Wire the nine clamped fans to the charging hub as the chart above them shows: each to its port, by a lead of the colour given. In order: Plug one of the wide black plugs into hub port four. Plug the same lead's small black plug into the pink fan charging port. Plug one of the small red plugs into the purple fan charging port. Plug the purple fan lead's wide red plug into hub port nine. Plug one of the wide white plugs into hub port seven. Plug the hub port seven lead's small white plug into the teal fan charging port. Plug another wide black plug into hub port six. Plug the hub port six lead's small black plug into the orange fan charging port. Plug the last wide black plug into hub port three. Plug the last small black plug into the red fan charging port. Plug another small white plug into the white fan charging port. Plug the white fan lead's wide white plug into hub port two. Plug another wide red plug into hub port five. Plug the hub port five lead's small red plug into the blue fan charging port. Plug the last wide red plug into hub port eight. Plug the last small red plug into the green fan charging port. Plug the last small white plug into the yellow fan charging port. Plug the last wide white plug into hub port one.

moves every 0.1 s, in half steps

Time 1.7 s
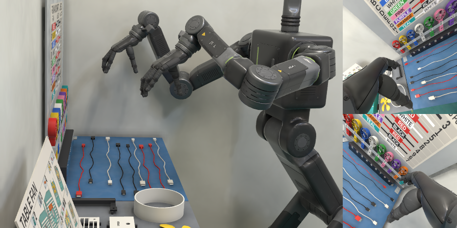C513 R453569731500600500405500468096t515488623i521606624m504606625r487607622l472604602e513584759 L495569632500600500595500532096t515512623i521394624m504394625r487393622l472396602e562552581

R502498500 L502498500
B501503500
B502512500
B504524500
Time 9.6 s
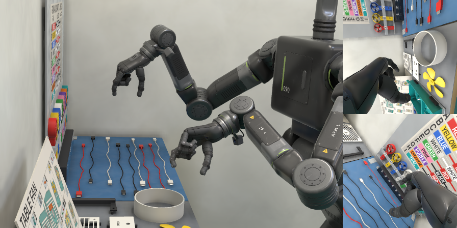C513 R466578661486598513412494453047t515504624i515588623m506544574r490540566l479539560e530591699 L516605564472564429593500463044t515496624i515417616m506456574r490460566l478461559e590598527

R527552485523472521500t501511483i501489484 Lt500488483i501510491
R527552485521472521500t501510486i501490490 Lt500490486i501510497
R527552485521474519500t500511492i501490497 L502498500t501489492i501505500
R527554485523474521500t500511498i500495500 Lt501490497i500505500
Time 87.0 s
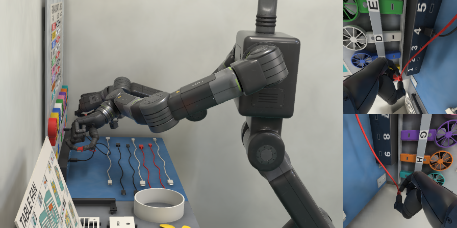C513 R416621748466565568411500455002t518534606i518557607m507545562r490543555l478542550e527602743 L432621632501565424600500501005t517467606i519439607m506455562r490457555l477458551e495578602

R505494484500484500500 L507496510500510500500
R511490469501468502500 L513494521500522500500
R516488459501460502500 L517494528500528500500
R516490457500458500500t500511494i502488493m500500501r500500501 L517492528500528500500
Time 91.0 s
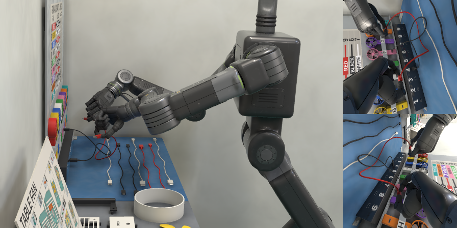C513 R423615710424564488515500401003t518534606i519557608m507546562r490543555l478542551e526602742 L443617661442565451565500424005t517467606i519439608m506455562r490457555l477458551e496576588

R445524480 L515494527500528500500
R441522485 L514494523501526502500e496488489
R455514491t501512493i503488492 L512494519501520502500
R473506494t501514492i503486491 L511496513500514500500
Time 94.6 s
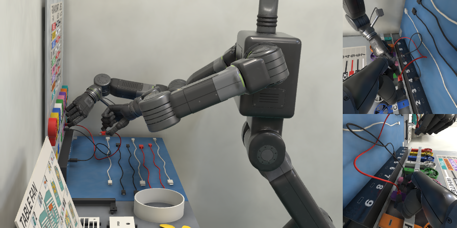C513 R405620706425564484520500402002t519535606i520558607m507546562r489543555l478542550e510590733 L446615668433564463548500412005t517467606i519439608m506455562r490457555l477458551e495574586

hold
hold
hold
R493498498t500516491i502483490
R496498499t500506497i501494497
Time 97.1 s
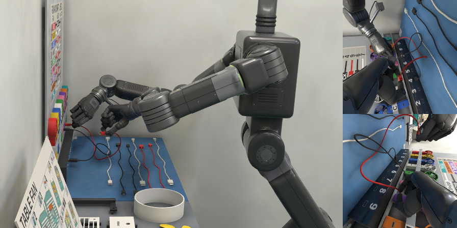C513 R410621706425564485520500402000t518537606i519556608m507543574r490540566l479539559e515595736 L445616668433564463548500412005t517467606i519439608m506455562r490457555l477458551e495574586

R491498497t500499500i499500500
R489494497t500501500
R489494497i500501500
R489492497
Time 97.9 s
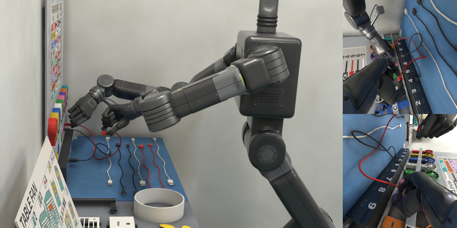C513 R408621706425564485520500402000t520539604i519555606m507543572r490540564l479539557e512592734 L446615668433564463548500412005t517467606i519439608m506455562r490457555l477458551e495574586

R489496497t499506498m500500497r500500497
R489494499m500500497r500500497l501501498
Rm500500497r500500497l500500498
Rm500500497r500500497l500500498
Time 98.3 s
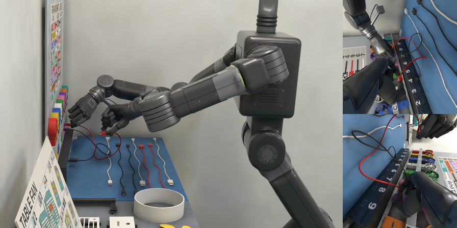C513 R408621706425564485520500402000t520539604i519555606m507543567r490540560l479540554e512592735 L446615668433564463548500412005t517467606i519439608m506455562r490457555l477458551e495574586

hold
Rm500500497r500501497l500501498
R489494499r500500498
R491496499t498501500i500498499m500500501r500500501l500500501
R494496500t498494502i499506501r500499504l501498503
R498496501t497489503i498512502m499500507l500499505
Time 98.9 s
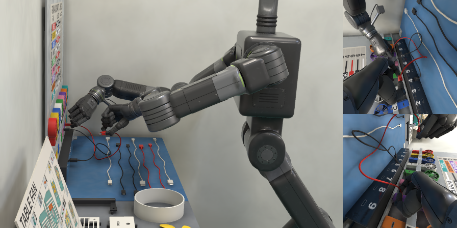C513 R408621706425564485520500402000t520538604i519556605m507543566r490540560l479540554e513593735 L445615668433564463548500412005t517467606i519439608m506455562r490457555l477458551e495574586

R504494501t497489503i498513502r500501505
R513488500t497487504i498511502m500500505r500501504l500500502
R524484503t499494501i500503501m500500503r500501503l500500502
R539470504t500499500i500499500r500500502
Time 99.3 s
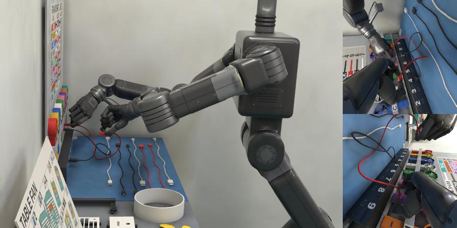C513 R410620706425564485520500402017t517525607i517569608m506543573r490541565l478539558e515594736 L445616668433564463548500412005t517467606i519439608m506455562r490457555l477458551e495574586

R550462505l500500502
R566458509l501500501
R578460509e557534528
R585466511500506500500
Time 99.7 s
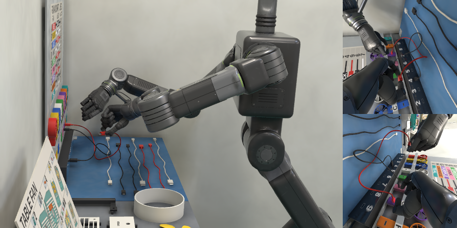C513 R421613708424564485520501402014t517526607i517568608m506543574r490541566l479539559e524600742 L445616668433564463548500412005t517467606i519439608m506455562r490457555l477458551e495574586

R582476508500514500500
R571486505500526500500
R556492499500534500500
R549496497500538500500
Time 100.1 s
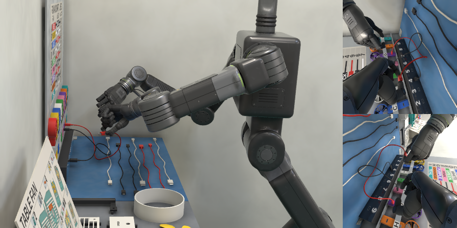C513 R435610710423564497505501400014t517526607i517568608m506543574r490541566l479539559e538607745 L445616668433564463548500412005t517467606i519439608m506455562r490457555l477458551e495574586

R547496496500540500500
R547498498500542500500e555536468
R547498498500542500500
R547498496500540500500
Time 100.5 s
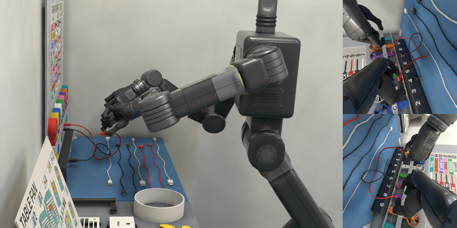C513 R443610711425564515481500402014t517526607i517568608m506543574r490541566l479539559e548614740 L445616668433564463548500412005t517467606i519439608m506455562r490457555l477458551e495574586

R543496497501538502500
R533498498501530502500
R523498499500522500500
R512498498
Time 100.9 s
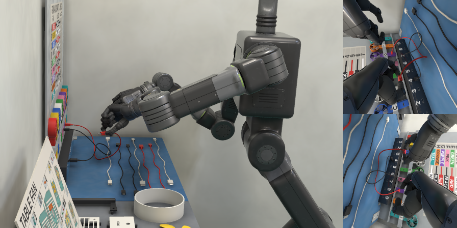C513 R451609711430564533457500410014t517526607i517568608m506543574r490541566l479539559e555618733 L445616668433564463548500412005t517467606i519439608m506455562r490457555l477458551e495574586

R506498498
hold
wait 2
B500500499
B498497491
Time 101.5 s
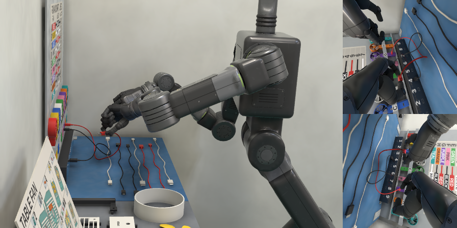C513 R452609711431564534456500410014t517526607i517568608m506543574r490541566l479539559e556619732 L445616668433564463548500412005t517467606i519439608m506455562r490457555l477458551e495574586

B495493475
B491488457
B488485443
B486483436
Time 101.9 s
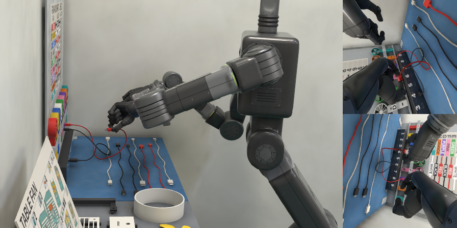C513 R459609725434564540448500415014t517526607i517568608m506543574r490541566l479539559e568619738 L449616682430565469540500409005t517467606i519439608m506455562r490457555l477458551e491574599

B485482432
B485483434
B487485444
B491488457
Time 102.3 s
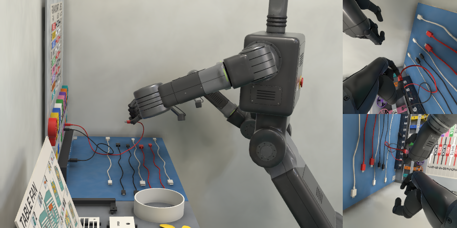C513 R484610755444564553431500427014t517526607i517568608m506543574r490541566l479539559e590618744 L465616716425564484520500402005t517467606i519439608m506455562r490457555l477458551e488574623

B495493474
L495500496502502499500t501491496i501510495
L495500496
hold
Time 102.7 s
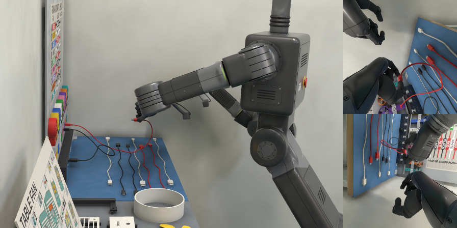C513 R490609761446564555428500430014t517526607i517568608m506543574r490541566l479539559e595619745 L469616722424564489515500401005t517467606i518439607m506455562r490457555l477458551e488574628

hold
hold
hold
hold
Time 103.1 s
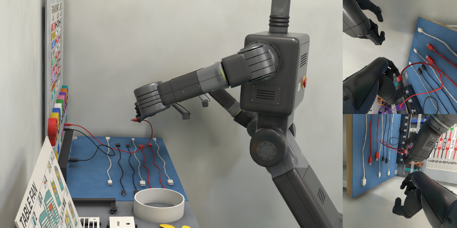C513 R490609761447564555428500430014t517526607i517568608m506543574r490541566l479539559e595618745 L469616722425565489515500401005t517467606i518439607m506455562r490457555l477458551e488574628

hold
R491508479500516500500e493504485 L459506499500502500500
R484518459499532498500e485508467 L416512501
R479524446500540500500e477510450 L386516499500504500500t501489495i502510494
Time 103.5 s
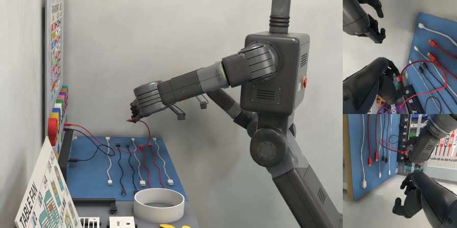C513 R489611759450564558424500435014t517526607i517568608m506543574r490541566l479539559e594619742 L465616722424564489514500401005t517467606i518439607m506455562r490457555l477458551e488573627

R479520446500540500500e473508445 L386518499t502487493i503512492r500500501
R483516455500534500500e474504457 L387518500500506500500t502485492i503514491
R487510467501526502500e479500479 L393520501t502482490i503516490
R494506482501514502500e488498501 L404532500501504502500t502480489i503518489
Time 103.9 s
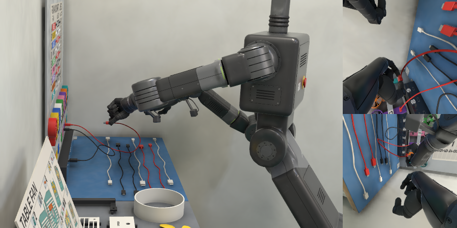C513 R486615749468565569409500457014t517526607i517568608m506543574r490541566l479539559e589620734 L440621723424565491512500401005t518467606i518439607m506455562r490457556l477458551e486570627

Re495498514 L416546499t502478487i504520487
R503498500500502500500 L428562495
L440572493t503477486i505521486
L447568490
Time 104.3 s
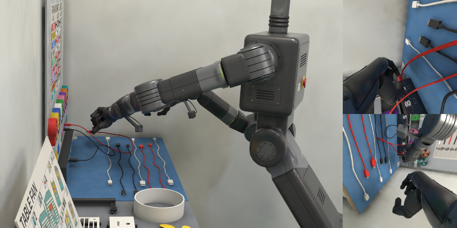C513 R485616749469564570408500460014t517526607i517568608m506543574r490541566l479539559e588620736 L425632722424564492511500401005t517466606i519439608m506455562r490457556l477458551e489573633

L453552491
L465530494
L476514495
Lt503478486i504521487r500500499
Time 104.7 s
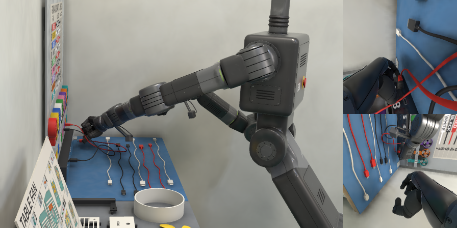C513 R485616749469564570408500460014t517526607i517568608m506543574r490541566l479539559e588620735 L417640721424564492511500401005t517466607i518439608m506455562r490457556l477458551e492576639

Lt502483490i503517490m500500499r500499499l501500499
Lt502487493i503513493r500499498
Lt501489494i500511494r500500499
hold
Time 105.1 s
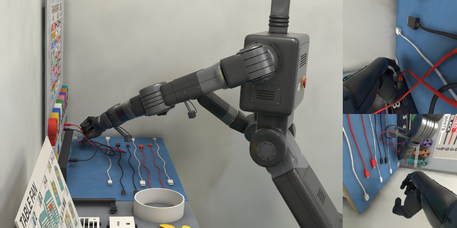C513 R485616749469564570408500460014t517526607i517568608m506543574r490541566l479539559e588620735 L416640721424564492511500401004t517466606i522440608m506455562r490456555l478458550e492576639

Lm500500501r500500501
hold
R502500499 L503498500
hold
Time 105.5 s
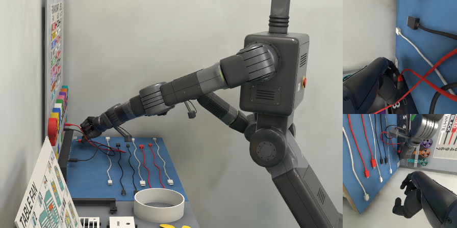C513 R485616749469564570408500460014t517526607i517568608m506543574r490541566l479539559e588620735 L417640721424564492511500401005t517467606i518439608m506455562r490456556l478458550e492576639

hold
R503498500 L502498499
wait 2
L496498498499502498500
L489496496497502500500
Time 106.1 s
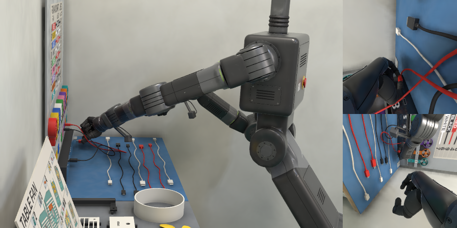C513 R486616749469564570408500460014t517526607i517568608m506543574r490541566l479539559e588620736 L416640721424565492510500401005t517467606i518439608m506454562r490456556l478458550e492576640

L486496495
L489496496497500500500
L494496495
hold
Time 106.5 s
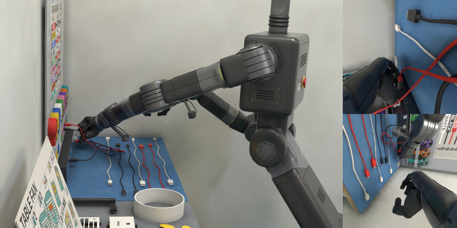C513 R486616749469564570408500460014t517526607i517568608m506543574r490541566l479539559e588620736 L414640720424565491510498400005t517467606i518439608m506454562r490456556l478458550e492574642

L499498498
L497498502
L497498500
L499498496t502487494i503512494l500500501
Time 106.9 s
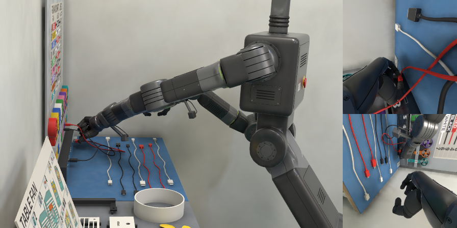C513 R486616749469564570408500460014t517526607i517568608m506543574r490541566l479539559e588620736 L414640720424565491510498400005t517467606i518439608m506454562r490456556l478458550e492574643

L498498497t502484492i503514492
L496498501t502482490i503516490
L496498498494504499500t503480489i502518489
L494498492494506499500t503478487i503520487
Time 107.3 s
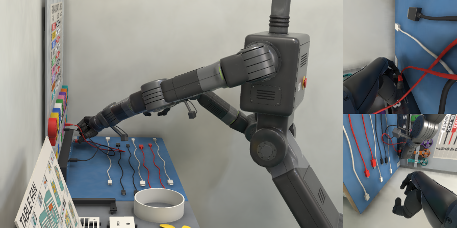C513 R486616749469564570408500460014t517526607i517568608m506543574r490541566l479539559e588620736 L413640720424565491510498400005t517467606i519439608m506454562r490456556l478458551e492573643

L492502493503502500500t504476485i505522485
L491504494511494502500t503476485
L491498494507490502500
R499498498 L488490494498490501500
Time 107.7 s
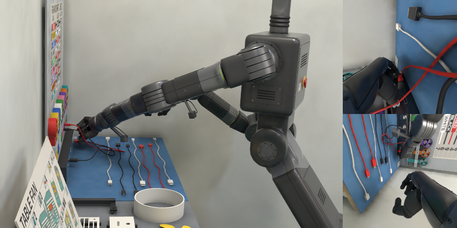C513 R486616749469564570408500460014t517526607i517568608m506543574r490541566l479539559e588620736 L413640720424565493510500401005t518467607i518439608m506454562r490456556l478458551e493575643

L488496494497496500500
L487504493500504500500
L487504490
L487500490
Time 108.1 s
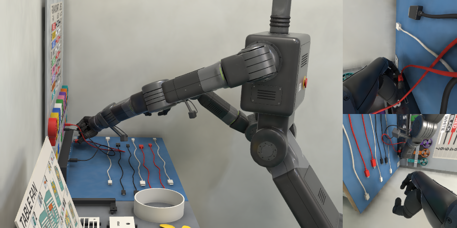C513 R486615749469564570408500460014t517526607i517568608m506543574r490541566l479539559e588620736 L413640720424565493509500400005t519467606i518440608m506454562r490456556l478458551e493575644

hold
hold
hold
L492498493i505521486
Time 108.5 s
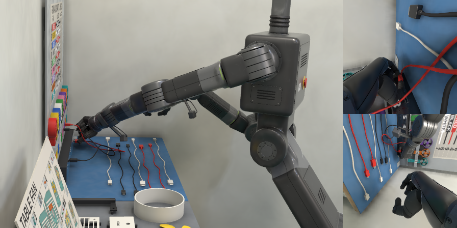C513 R486616749469564570408500460014t517526607i517568608m506543574r490541566l479539559e588620736 L413640720424565493509500400005t519467606i518440608m506454562r490456556l478458551e492574643

L495498496t500482490i503516490m500501503r500501502l501501502
L498498497t499493497i501505497m500501506r500502506
L503500498t498502501i499497500m500502508r500502506l501503507
L507502500t498504501i498496500m500500506l500501504
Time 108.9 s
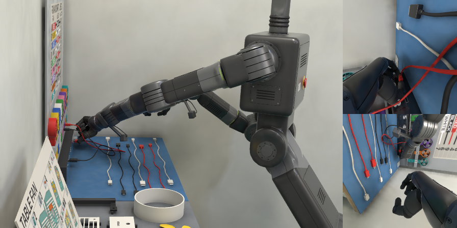C513 R485616749469564570408500460014t517526607i517568608m506543574r490541566l479539559e588620736 L413640720424565492510499400005t518467606i519439607m506456568r490458561l479460554e492575643

L510502500i499496500m500500506r500500502l500501502
L516504501t499503500i499498500r500500502l500500502
L521502501t500500499m500500502
L522500503i500501500r500500502
